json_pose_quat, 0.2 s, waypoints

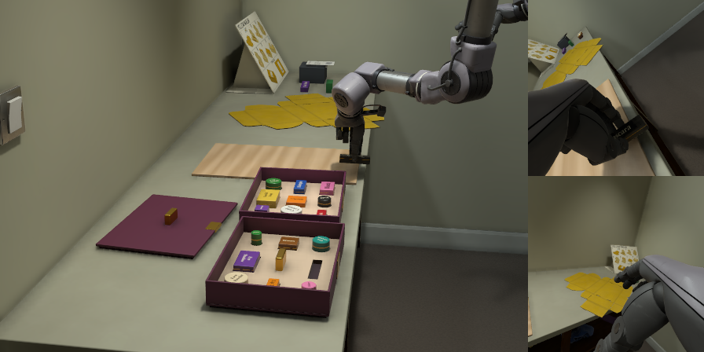R 431 -227 333, 38 42 -82, 92 -13 36, 96, tips 15 -12 123, 26 105 124, 5 106 125, -16 106 122, -40 102 103. L 454 191 56, 0 0 -100, -70 72 0, 12, tips 15 -33 124, 22 -60 125, 5 -60 125, -11 -40 60, -27 -38 55. Base. Camera -959 1519 676, 76 -55 -33, -59 -81 0
{"right": {"position": [0.431, -0.227, 0.333], "rotation": [0.024, -0.693, -0.657, -0.296], "gripper": 0.096, "thumb": [0.015, -0.012, 0.123], "index": [0.026, 0.105, 0.124], "middle": [0.005, 0.106, 0.125], "ring": [-0.016, 0.106, 0.122], "little": [-0.040, 0.102, 0.103]}, "left": {"position": [0.454, 0.191, 0.056], "rotation": [0.001, -0.376, 0.927, 0.001], "gripper": 0.012, "thumb": [0.015, -0.033, 0.124], "index": [0.022, -0.060, 0.125], "middle": [0.005, -0.060, 0.125], "ring": [-0.011, -0.040, 0.060], "little": [-0.027, -0.038, 0.055]}, "base": [0.000, 0.000, 0.000]}

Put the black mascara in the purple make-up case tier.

{"right": {"position": [0.431, -0.227, 0.334]}, "left": {"position": [0.444, 0.200, 0.089], "rotation": [0.001, -0.404, 0.915, 0.001], "gripper": 0.000, "thumb": [0.016, -0.045, 0.120], "index": [0.021, -0.053, 0.123], "middle": [0.005, -0.054, 0.123], "ring": [-0.011, -0.041, 0.058], "little": [-0.027, -0.038, 0.054]}}
